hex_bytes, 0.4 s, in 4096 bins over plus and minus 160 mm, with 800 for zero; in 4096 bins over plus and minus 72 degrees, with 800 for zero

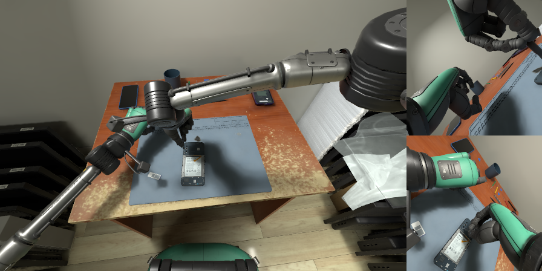R -68 412 294, 20 97 -14, -17 17 97, 0, tips 15 36 125, 21 47 122, 4 52 123, -9 33 67, -19 34 62. L -161 437 408, 24 63 74, -37 76 -53, 11, tips 17 -29 106, 18 -65 108, 7 -44 74, -10 -40 66, -21 -39 60. Base. Head 0 44. Camera 1259, 0 80 60, 100 0 0

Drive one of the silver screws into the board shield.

7F58077FD84F8509ACFFF800800800800800800800800800800800800800800800800800800800800800E24800800800800800800800800800800800800800800800800800800800800
